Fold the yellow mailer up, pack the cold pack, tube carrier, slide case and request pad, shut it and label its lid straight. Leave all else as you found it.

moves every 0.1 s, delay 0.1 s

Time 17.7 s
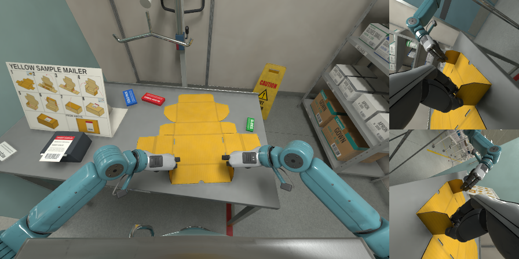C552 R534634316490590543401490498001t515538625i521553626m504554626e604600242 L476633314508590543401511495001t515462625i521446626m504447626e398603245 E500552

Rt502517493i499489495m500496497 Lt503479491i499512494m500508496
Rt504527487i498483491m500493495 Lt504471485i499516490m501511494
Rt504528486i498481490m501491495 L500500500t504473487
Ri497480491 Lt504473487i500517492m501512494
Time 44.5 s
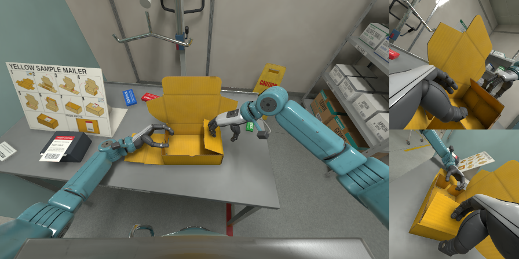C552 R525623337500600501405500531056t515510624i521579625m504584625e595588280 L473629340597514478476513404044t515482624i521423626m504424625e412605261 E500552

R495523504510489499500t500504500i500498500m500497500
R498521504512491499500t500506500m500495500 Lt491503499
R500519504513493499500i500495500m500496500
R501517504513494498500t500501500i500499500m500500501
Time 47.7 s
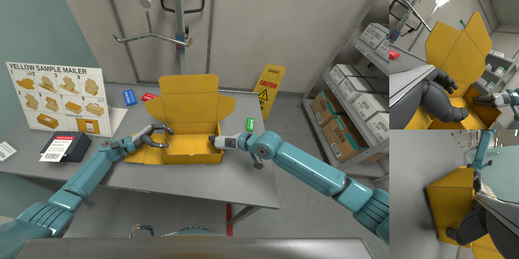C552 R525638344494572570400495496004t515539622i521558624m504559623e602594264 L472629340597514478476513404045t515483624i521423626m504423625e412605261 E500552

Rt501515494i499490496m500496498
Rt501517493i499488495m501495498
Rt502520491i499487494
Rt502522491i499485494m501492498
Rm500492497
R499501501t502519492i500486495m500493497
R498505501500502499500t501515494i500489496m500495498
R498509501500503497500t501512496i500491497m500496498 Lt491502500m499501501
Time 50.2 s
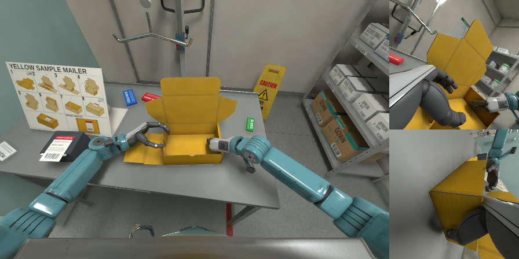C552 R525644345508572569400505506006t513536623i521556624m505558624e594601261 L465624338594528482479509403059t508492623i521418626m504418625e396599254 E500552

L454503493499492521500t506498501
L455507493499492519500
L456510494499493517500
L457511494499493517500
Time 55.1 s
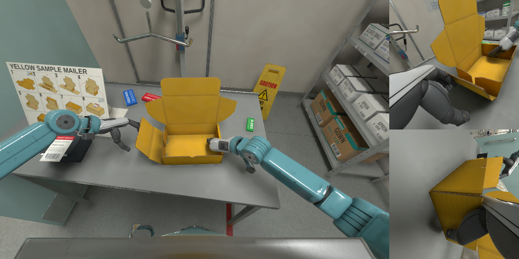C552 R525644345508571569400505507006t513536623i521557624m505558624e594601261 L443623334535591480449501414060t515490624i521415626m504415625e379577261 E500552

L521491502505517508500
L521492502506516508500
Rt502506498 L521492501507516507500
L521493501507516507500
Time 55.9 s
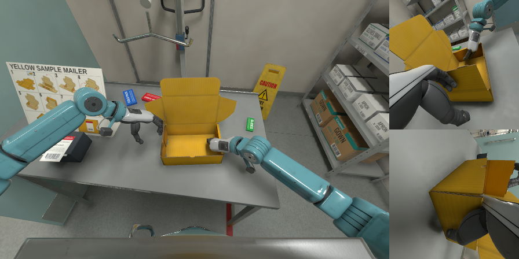C552 R525644345508571569400505506006t513536623i521557624m505558624e594601261 L460618335507599489415500447059t515490624i521418625m504415625e389579276 E500552

L524507501509514505500i501498500
L521512502507514503500t500499500i501498501
L517518503505514502500t500498500i500497501m500502500
L513522504505513501500i500496501
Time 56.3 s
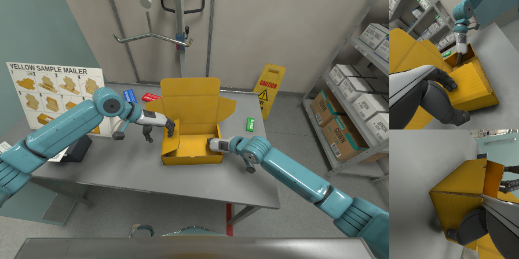C552 R525644345508571570400505506006t513536623i521556625m505558625e594601261 L468623337500600500406500466056t515490624i521421625m504416625e396581280 E500552

L508523504506511501500
L504522504509510501500i500498500
L502520504511509501500t500495500i500504500m500505500
L501517504513507501500
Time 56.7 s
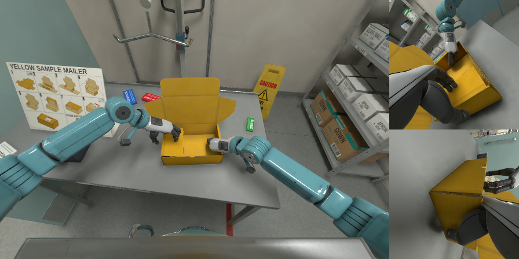C552 R525644345508571570400505506006t513536623i521557625m505558625e594601261 L471631338500599512402502481054t515488624i521419625m504419625e398585279 E500552

L500515504514506502500t500495500i500505500m500505500
L499513504514506502500t500497500m500501500
L499513504514505502500t500495500i500504500
L498512504514504503500t500494500i500505500m500502500
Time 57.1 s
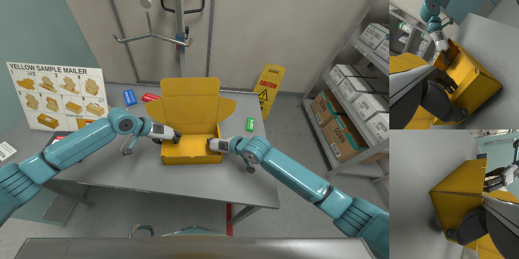C552 R525644345508571569400505506006t513536623i521557625m505558625e594601261 L471636341500595532401503491045t515483624i521423625m504422625e397587276 E500552

L497510503513504503500t500494500
L497508503513503502500t500495499i500505499m500504500
L496507503513502502500t500495499i500505499m500504500
L497507503512502502500
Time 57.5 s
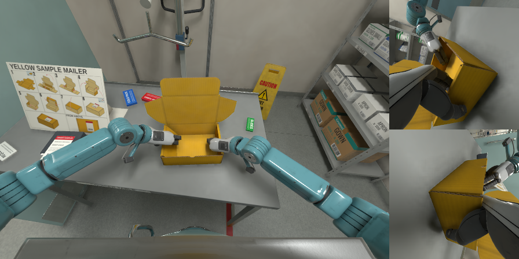C552 R525644345508571570400505506006t513536623i521557625m505558625e594601261 L470639342499587550400501496035t516476624i521427625m504426625e395589271 E500552

L497506503511502501500i500504500m500502500
L497504503510501500500t500497500i499505500m500502500
L497502503509501500500t500495500i499505500m500502500
L498501502508501499500t500494499i500506499m500503499
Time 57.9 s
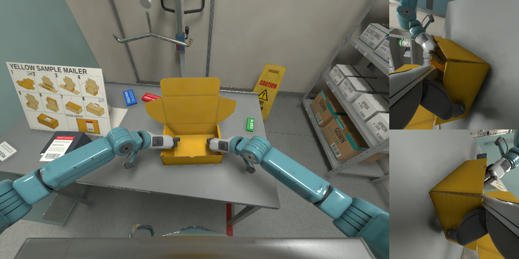C552 R525644345508571570400505506006t513536623i521557625m505558625e594601261 L470640343500578562400501499029t516473624i521429625m504429625e394591267 E500552

L499500502507501499500t500493499i500507499m500504500
L499500502506501499500t500493498i500509498m500504499
L499498502505501499500t500492498m500504499
L498497502503501498500t500491497i499509498m500503499
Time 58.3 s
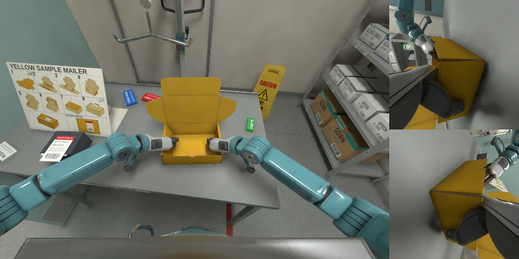C552 R525644345508571569400505506006t513536623i521556624m505558625e594601261 L469640344502573569400503500021t516470623i521433625m504433624e393591265 E500552

L497497502501501498500t500491498m500503500
L497497501500502498500t500490498i499510498
L497498501t501490497i500512497m500503499
Lt501489497i500513497m500504499
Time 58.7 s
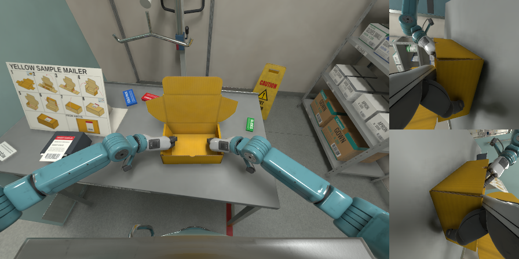C552 R525644345508571570400505506006t513536623i521557625m505558625e594601261 L468639344506572569400505503018t516467623i521433625m504435624e391589265 E500552

Lt501488496i500515496m500505498
Lt501487496m500505499
Lt501486495i499516495m500506498
Ri500495498m500498498 Lt501484495i499517495
L499500501
Lt501483494i499518495m501506498
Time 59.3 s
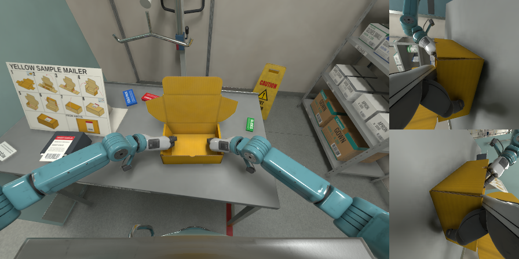C552 R525644345508571570400505506006t513536623i521556624m505557624e594601261 L468639344506572569400506503017t516467623i522433625m504436624e391589265 E500552

L499501501t501482493i498518494
Lt501481493i498519494m501507498
L499501501t501480492i499519493m500507497
hold
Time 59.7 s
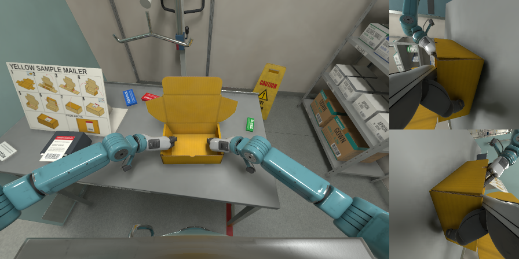C552 R525644345508571570400505506006t513536623i521556624m505557624e594601261 L468639344506572569400506503017t516467623i521434625m505436624e391589265 E500552

Lt501478491i499520493m500508497
hold
hold
hold
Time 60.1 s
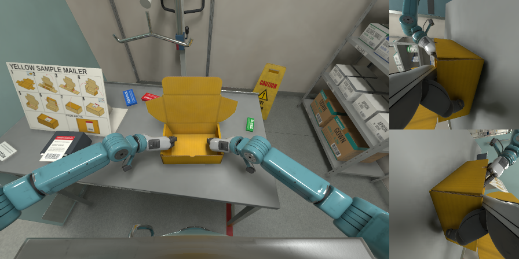C552 R525644345508571570400505506006t513536623i521556624m505557624e594601261 L468639344506572569400506503016t516467623i520434625m504437624e391589265 E500552

hold
L500500501
hold
hold
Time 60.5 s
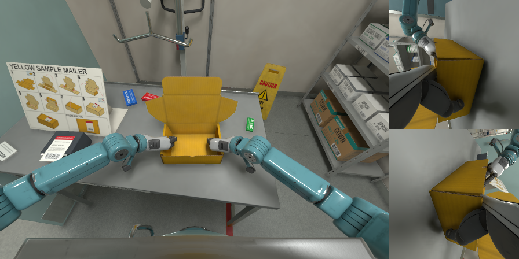C552 R525644345508571570400505506006t513536623i521556624m505557623e594601261 L469639344506572569400505503016t516467623i520435625m504437624e391589265 E500552

Lt501484495i500515495m500505498
Lt500486495i500513496m500504498
hold
hold
hold
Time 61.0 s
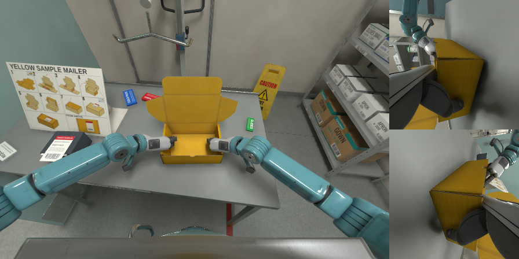C552 R525644345508571570400505506006t513536623i521556624m505557623e594601261 L468639344506572569400505503015t516467623i521436625m504438624e391589265 E500552

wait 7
L499500501
hold
hold
Lt501482494i499516495m500505498
Lt501479492i499518493m501506497
Lt501478491m501507497
Lt501477491i500520493m501509497
Ri499495498m500499500 Lt500484495i500514496m500506499
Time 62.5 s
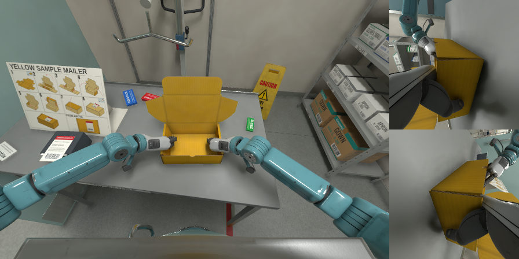C552 R525644345508571570400505506006t513536623i521556624m505557623e594601261 L468639344506572569400505502013t516466623i520437625m505438623e391589265 E500552

Lt500486496i500512497m500505499
Lt500484495i499512496
Lt500485495m500504498
hold
L501502500500499501500t499489497i500509497m500503499
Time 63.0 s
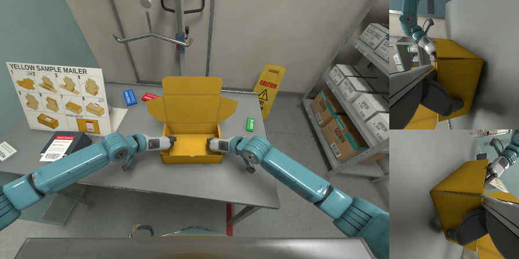C552 R525644345508571569400505506006t513536623i521556624m505558624e594601261 L468639344506572569400505502012t516466623i521438625m504439624e391589265 E500552

L501506501500498503500t499492497i500507497m500502499
L501510501500497504500t499494498i500506498m500501499
L501512500500496504500t499493498
L500514500500496504500
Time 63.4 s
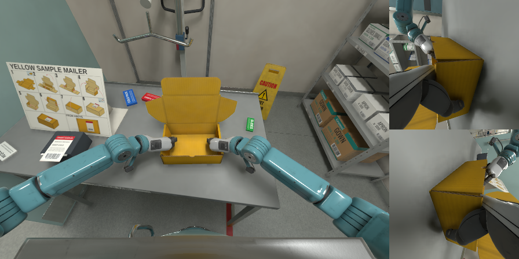C552 R525644345509571569400505507006t513536623i521556624m505558624e594601261 L469641344500571570400501498013t515467624i521438624m504439623e394593264 E500552

L500517500500496504500t501491498m500501500
L500517501500496505500
L500519500499495505500t504492498i499505499m500501500
L499519500499496505500t504491498m500500501
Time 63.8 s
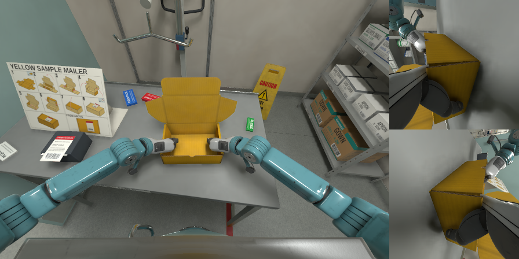C552 R525644345509571569400506507006t513536623i521556624m505558624e594601262 L469643345493570571400497493015t512468624i521438625m504439623e398597262 E500552

hold
hold
hold
hold
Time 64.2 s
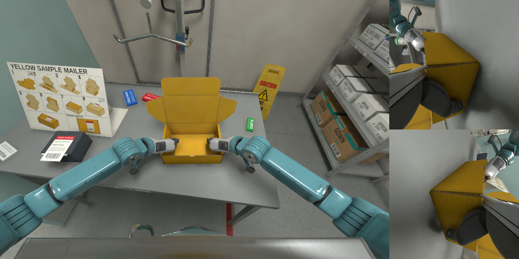C552 R525644345509571569400505507006t513536623i521556624m505558624e594601262 L469644345492571570400496492016t512468624i520437625m504438625e398597263 E500552

L498519500
L498521500503498503500
hold
hold
hold
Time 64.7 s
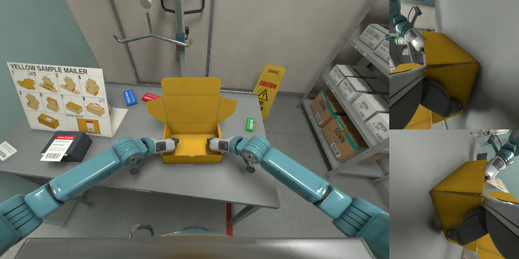C552 R525644345509571569400506507006t513536623i521556624m505557624e594601262 L469644345492571570400496492016t512468624i520437625m504438625e398597263 E500552

L497515500t504489497i500508498m500502499
L496510500t505480493i500514496m500505498
L496504500t505474489i500518493m500508497
L497500500t505474489
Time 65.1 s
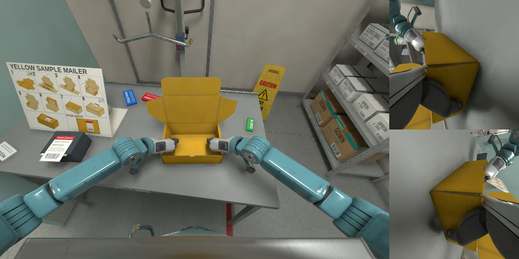C552 R525644345509572569400505507006t513536623i521556624m505557624e594601261 L469643344490571570400495492014t513466623i520437625m504438624e398597262 E500552

L498499500t505474490i500520493m501509497
hold
L500500501502500500500t502482493i499512496m500504498
Lt501485494i499509497m500502499
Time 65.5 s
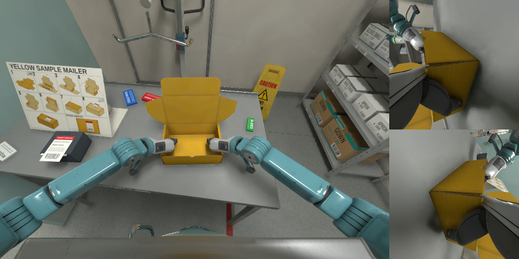C552 R525644345508571569400505507006t513536623i521556624m505557624e594601261 L468643344488570570401493490007t515464623i522442624m505442624e398598261 E500552

L500500500
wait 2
L500503501t501488496i499506498m500501500
L500505501t500491497i499504498
L500507500t500492497m499500500
L500509500501501500500
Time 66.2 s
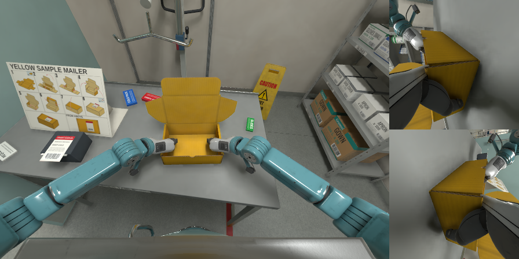C552 R525644345509571569400505507006t513536623i521556624m505557624e594601261 L468643345489570570401494490008t514465623i521442624m504441624e399598261 E500552

L500511500
L499513501501501500500i500503499
L499515501t502492498
L499517501m501500500
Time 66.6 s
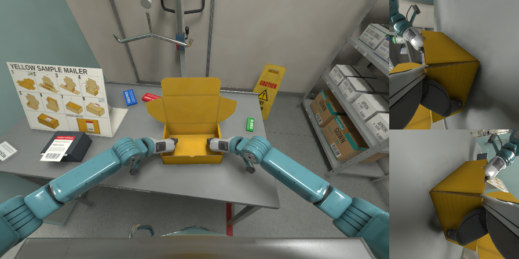C552 R525644345509571569400505507006t513536623i521556624m505557624e594601262 L468644345489571569401494491009t513466623i521442624m504441624e399598262 E500552

hold
Rt501507499 Lt503492498m500499500
hold
Rt501508498i500496499 Li500502500
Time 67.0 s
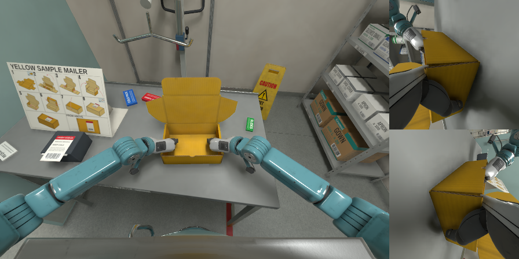C552 R525644345509571569400506507006t512535624i521556624m505557624e594601262 L469644345490572569401495491009t513466623i521443624m504440624e398597263 E500552

hold
L497517500t503493498
L497520500504500501500
L497521500
L497521499504500501500
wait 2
L497513500504501501500t504489497i500503499m500501500
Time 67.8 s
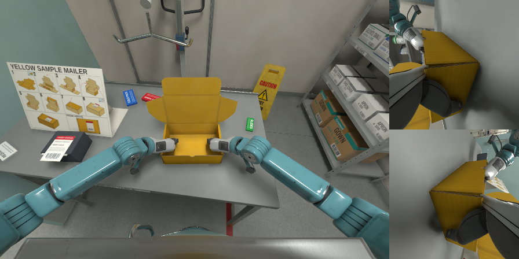C552 R525644345509571569400506507006t512535624i521556624m505557624e594601262 L469644345490572569401495491010t513466623i521443624m504440624e398597263 E500552

L498506501504502501500t505480493i499509496m501504499
L498502502504503500500t505474489i499513494m501506497
Rt502508497 L498498501504504498500
L498497501504505495500t504473489i499515494m500505498
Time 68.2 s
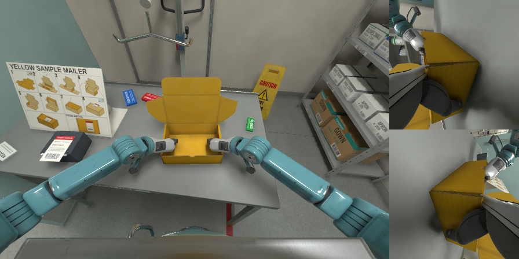C552 R525644345509572569400505507006t512535624i521555624m505557624e594601261 L468643344491572568400494494006t514465623i521444624m505443623e397596264 E500552

Rt502508498 L498497501504507493500
L498497500503508492500
L496497501502508492500t502473488i500512494m500503499
Lt501473488i500511495m500503499
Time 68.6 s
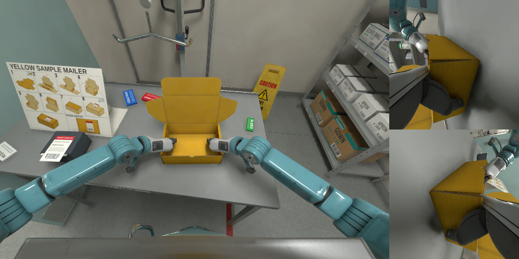C552 R524644345508571570400505507006t512535624i521556624m505557624e594601261 L468642345500572569400501500004t516465624i520447623m505445622e393591266 E500552

L498499500503504496500t500472487
hold
hold
L501502499502503499500t498476490i499509496
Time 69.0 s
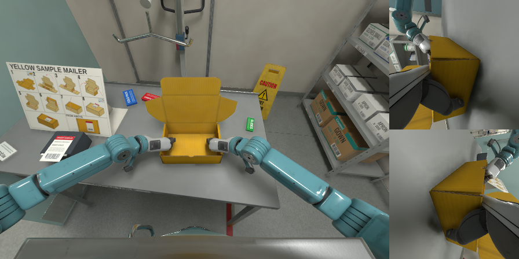C552 R524644345509571570400505507006t512536624i521556624m505557624e593602261 L468642345503572570400503501004t517465624i521446623m505445623e392590266 E500552

L501505499502501501500t497480492i499506497m500501499
L502507499503500502500t497483493i500504498m499500500
L502509499503500502500t497486495i500503499
L503511499503499503500t497488496i500503499
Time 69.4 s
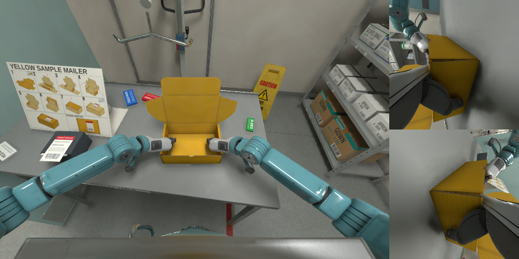C552 R525644345509571570400506507006t513536624i521556624m505557624e594601261 L468643345499572569400500498005t515464624i521445624m504444623e394593265 E500552

L503514499503498503500t496489496i500502499m501500500
L503515499503498504500t502490497i499503499m501499501
L503517500503498504500
L502516500503498503500t503490497i500502499
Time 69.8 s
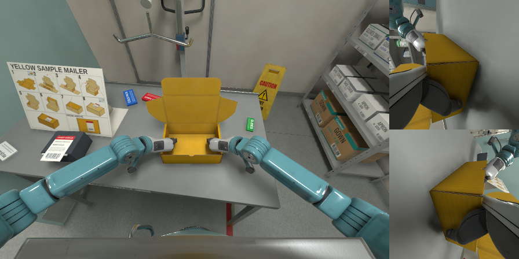C552 R525644345509571569400506507006t513536624i521556624m505557624e594601261 L468644345493572569400495495006t513466624i521445623m504443624e398596264 E500552

Li500501500
Lt503490497
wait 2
R503507500t501504499i500498499 L501512500t502495499i500501500
R503506500t500499500i500499500m500499500 L501510500t500499500i500499500
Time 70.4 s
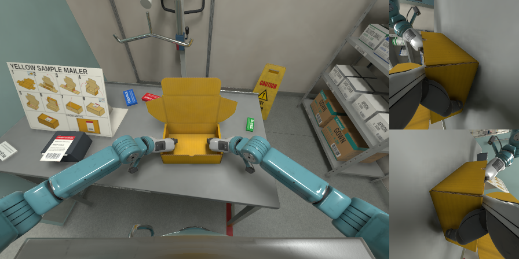C552 R525644345509571569400506507006t513536624i521556624m505557624e594601261 L469644345491572569400494493007t513466624i521446624m505443624e398596264 E500552

R503505500i500501500m500501500 L501508500t500501500m500499500
R504504500t500498500i500502500m500502500 L501505500t500501500i500498500m500498500
R504503500t500498500i500503500m500503500 L501503500t500502500i500497500m500497500
R503499500t500497500i500503500m500504500 L500500500t500502500i500496500m500496500
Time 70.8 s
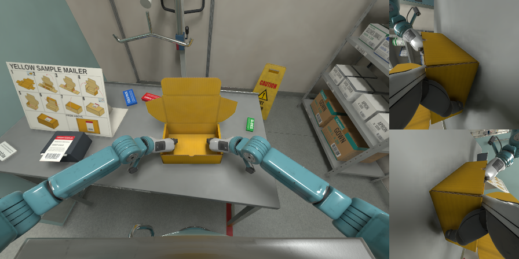C552 R525644345509571569400506507010t512533624i521558625m505559624e594601261 L469644345492572569400494494011t512469624i521444624m505442624e398596263 E500552

R503484500t501492500i500507500m500507500 L500490500t501506500i500492501m500493501
R502467499t502492500i500507501m500506501 L500478499t503506500i500492501m500493501
R500455499t502495500m500505501 L500465499i500493501
R502453498i500504500 L500459499t502501500
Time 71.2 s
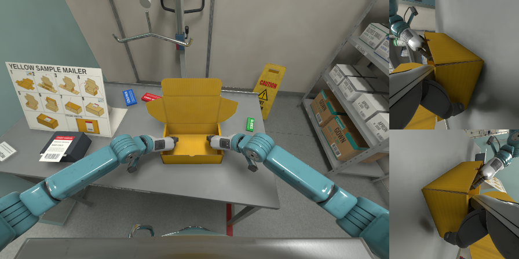C552 R525634344509571570400506507024t514526624i521565625m505565624e597599262 L469637344491570570400494493024t514474624i521436625m504434625e396594263 E500552

R511458499499501500500t501495500i500508500m500507500 L500456499
R522468498498502501500t501489500i500513500m500512500 L500458499t500499500
R537479498496503502500t501484500i500516500m500516500 L500474499
R547487497495503503500t500482500i500517500m500518500e534478486 L500491500
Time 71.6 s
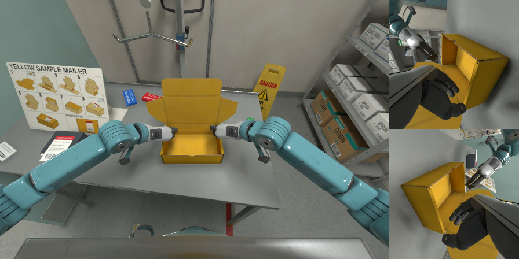C552 R532618343510572569400505508041t515519624i521576625m504575625e606592263 L468620344491570571400494493026t515474624i521433625m504433625e393590267 E500552

R552491497495504503500
R553492497496504502500
R553491497495504502500
R552491497495504502500
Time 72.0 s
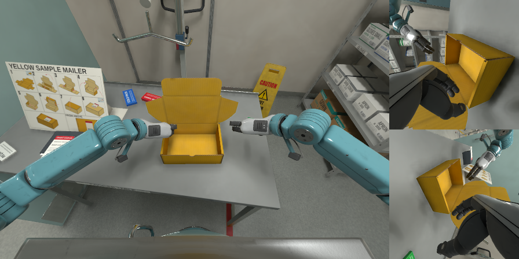C552 R553614341510577563401502513071t515504624i521590625m504590625e620579255 L468619344491570571400494493026t515474624i521433625m504433625e393590267 E500552

R552491498495504502500
R553491497495504502500
R553491497495505503500
R552492497495505503500
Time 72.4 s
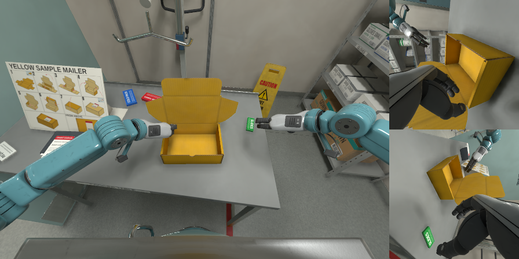C552 R576610340511582557402500519072t515503624i521590625m504590625e630564247 L468619344491570571400494493026t515474624i521433625m504433625e393590267 E500552

R552492497495504502500
R552491497495504502500
R552491497495504502500
R549491497495504502500
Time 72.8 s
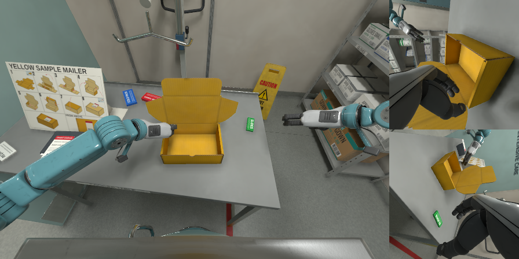C552 R598606338512586550403498525072t515503624i521590625m504590625e633552242 L468619344491570571400494493026t515474624i521433625m504433625e393590267 E500552

R530495498
R511498499499501501500
L500500500
hold
